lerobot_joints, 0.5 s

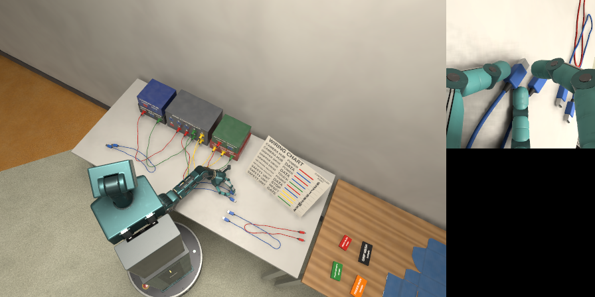R joints 80 17 77 -25 -53 128, 9 -511 821, -77 -30 -56, -58 71 41, 27, tips 0 -21 152, 19 11 152, -18 11 152. Torso joints 680. Base. Camera -364 -35 2449, 34 -33 -88, -58 -81 8
{"j1.pos": 80.3, "j2.pos": 17.0, "j3.pos": 76.5, "j4.pos": -24.7, "j5.pos": -53.5, "j6.pos": 128.5, "grip.pos": 18, "thumb_x.pos": 0.0, "thumb_y.pos": -21.3, "thumb_z.pos": 152.3, "index_x.pos": 19.1, "index_y.pos": 11.0, "index_z.pos": 152.5, "middle_x.pos": -18.4, "middle_y.pos": 10.7, "middle_z.pos": 152.4, "t1.pos": 679.9, "forward.pos": 0.0, "left.pos": 0.0, "turn_left.pos": 0.0}

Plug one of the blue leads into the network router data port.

{"j1.pos": 80.5, "j2.pos": 17.1, "j3.pos": 75.6, "j4.pos": -24.6, "j5.pos": -52.7, "j6.pos": 128.7, "grip.pos": 13, "thumb_x.pos": 0.0, "thumb_y.pos": -16.8, "thumb_z.pos": 152.1, "index_x.pos": 15.1, "index_y.pos": 8.0, "index_z.pos": 152.5, "middle_x.pos": -15.5, "middle_y.pos": 8.7, "middle_z.pos": 152.1, "t1.pos": 679.7, "forward.pos": 0.0, "left.pos": 0.0, "turn_left.pos": 0.0}
